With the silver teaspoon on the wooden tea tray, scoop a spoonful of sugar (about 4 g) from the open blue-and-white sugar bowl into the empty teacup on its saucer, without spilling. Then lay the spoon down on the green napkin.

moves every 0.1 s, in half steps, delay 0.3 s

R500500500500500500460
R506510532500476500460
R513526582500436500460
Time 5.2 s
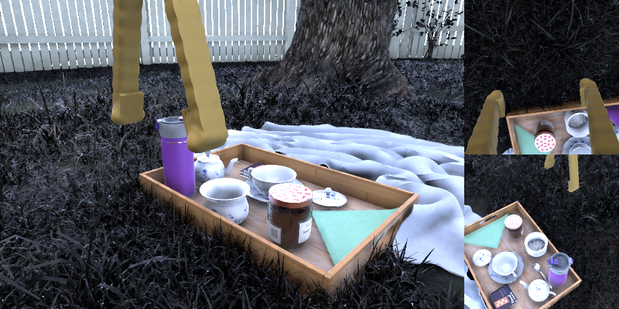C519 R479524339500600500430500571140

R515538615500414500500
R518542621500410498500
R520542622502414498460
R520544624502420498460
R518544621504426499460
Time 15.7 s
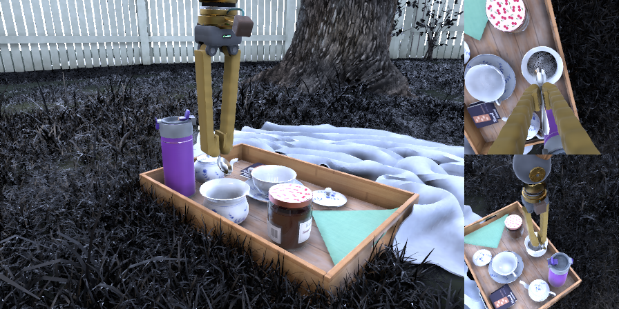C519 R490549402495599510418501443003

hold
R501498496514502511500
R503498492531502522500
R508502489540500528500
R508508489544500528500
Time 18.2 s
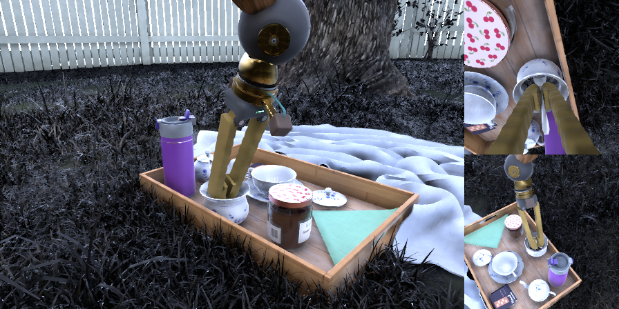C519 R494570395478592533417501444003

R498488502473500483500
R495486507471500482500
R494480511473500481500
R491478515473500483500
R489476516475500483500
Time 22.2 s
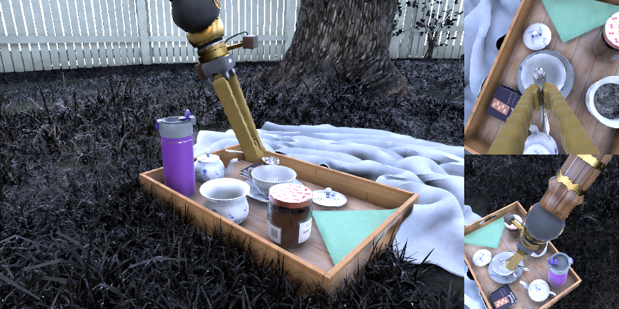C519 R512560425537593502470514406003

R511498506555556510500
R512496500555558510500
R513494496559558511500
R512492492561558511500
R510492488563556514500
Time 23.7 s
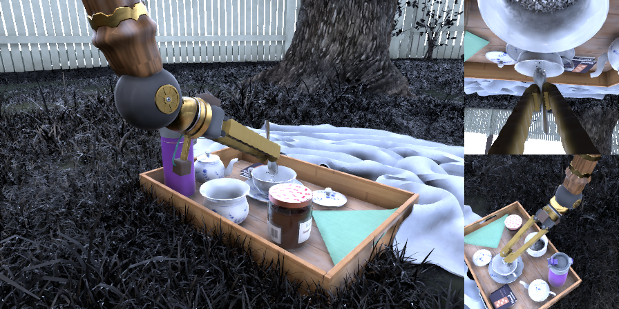C519 R519557420562545564424514563003

hold
R498502502
hold
hold
hold
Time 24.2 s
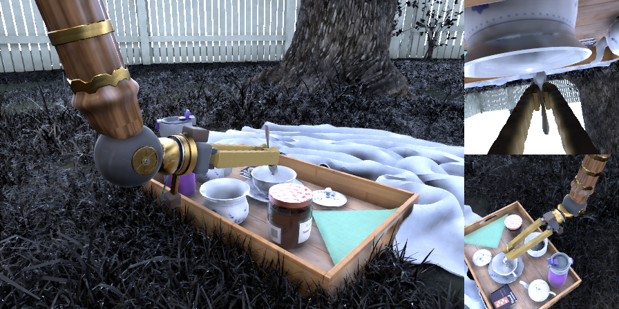C519 R518558417569525568430498571003

hold
hold
hold
hold
R499488508483488493500
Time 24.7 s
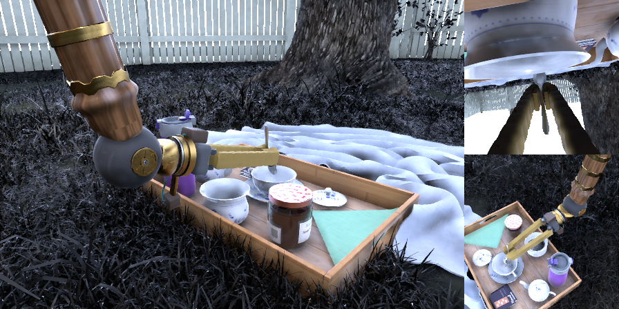C519 R518558417569525568430498571003

R495478513462476483500
R497474516451470477500
R499476514446466474500
R507480507442462471500
R514486501439460468500
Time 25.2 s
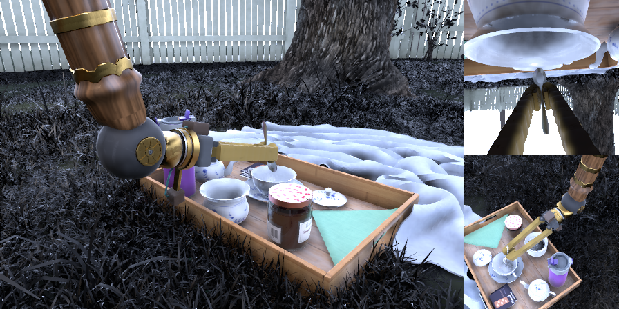C519 R517556419565529570425512565003

R524490490435458466500
R534494484435456466500
R539502477433454465500
R542508471433454465500
R543516463433452465500
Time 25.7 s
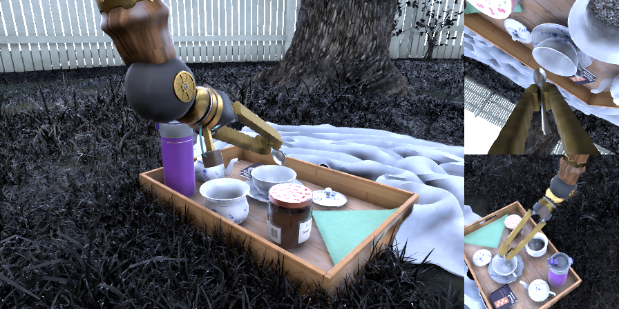C519 R520552420553549569422559518003

R546516460433452465500
R548516458435452468500
R551516457436452470500
R555516455440454473500
R559518456444456473500
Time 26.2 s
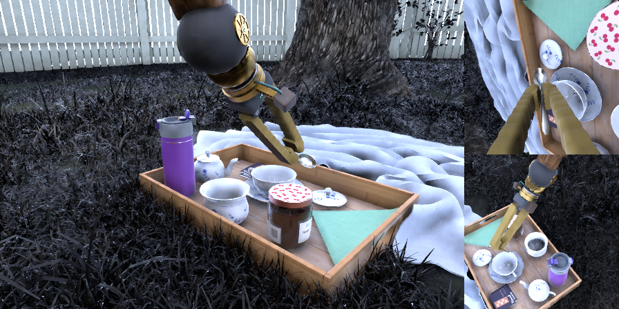C519 R530554412545569557449572454003

R561524454447460476500
R563532455451466479500
R563540459457472482500
R561546465462476485500
R551554475472482487500
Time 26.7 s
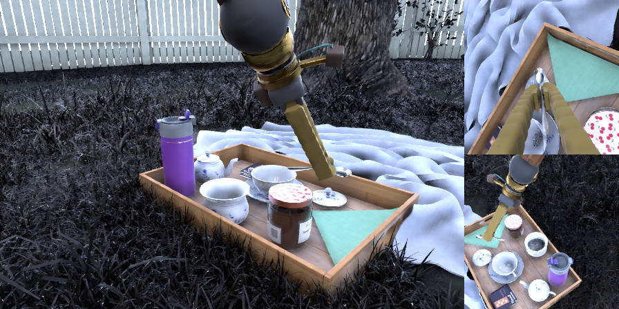C519 R545560399545583533501536407003

R538556483479488490500
R525554488487494492500
R515548495493498493500
R508536499
R504524503
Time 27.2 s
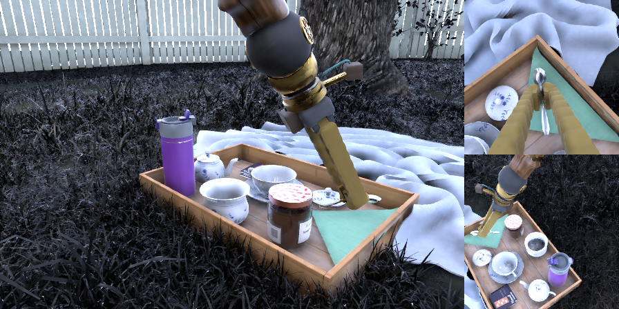C519 R558572390550585516524504403003

R501512504
R500506502
hold
hold
R500500500500502500515
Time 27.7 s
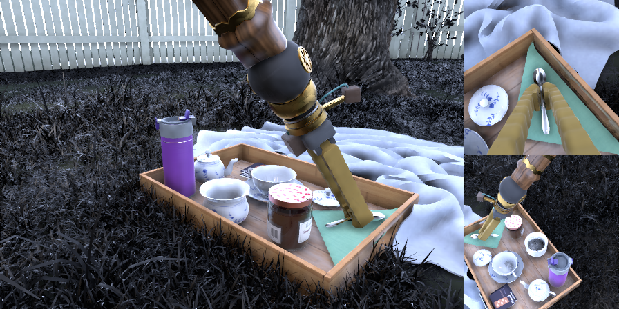C519 R560580389552584514525500403003

hold
hold
hold
hold
hold
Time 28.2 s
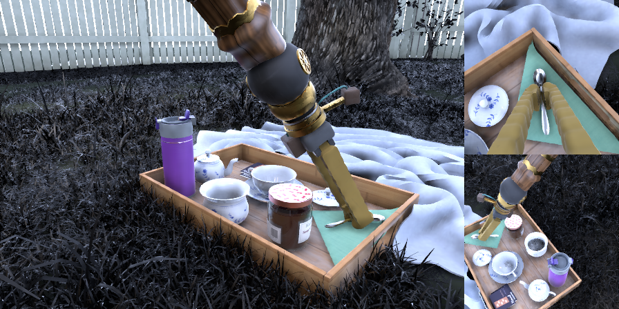C519 R560580389552584513524500403008

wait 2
R496478499500498502524
R492454499
R488428498499500504500
R481418494499500508500
R481400494496502511500
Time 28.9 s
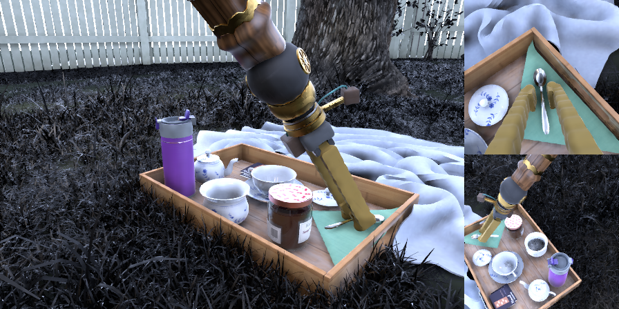C519 R559579389552584514525500403021

R477388492493502517500
R475378493490502519500
R475378491489502516500
R479410494492502513500
R491456496494502509500
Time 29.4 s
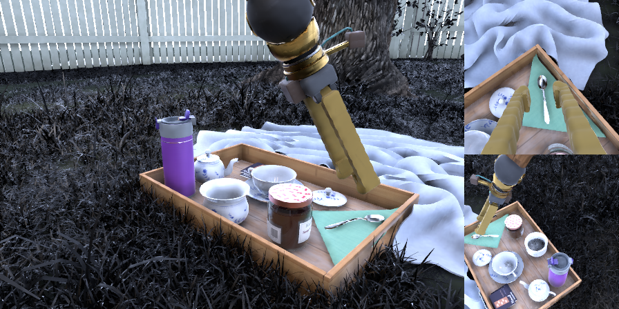C519 R556556388547587512525500403045

hold
hold
hold
hold
hold
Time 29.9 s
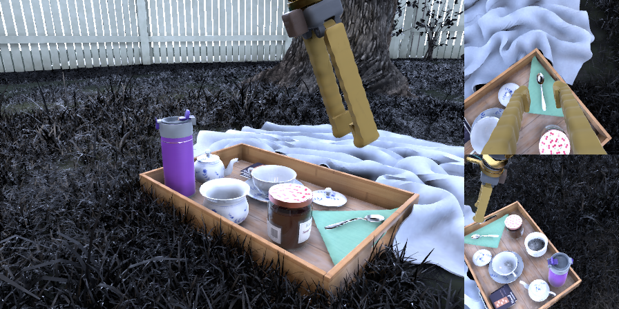C519 R552538387540591507524497403045

hold
hold
hold
hold
hold
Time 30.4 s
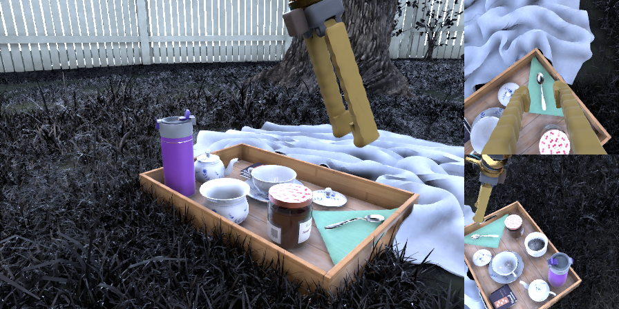C519 R552538387540592507524497403045

hold
hold
hold
hold
hold
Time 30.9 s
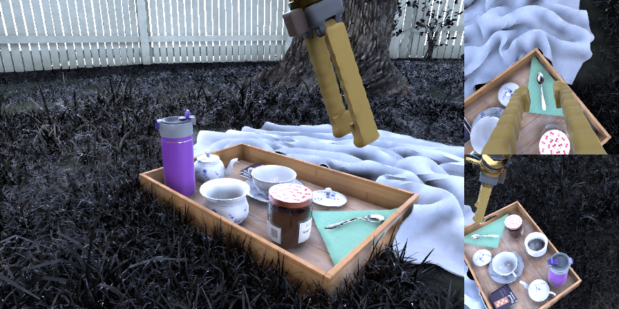C519 R552538387540592507524497403045

done
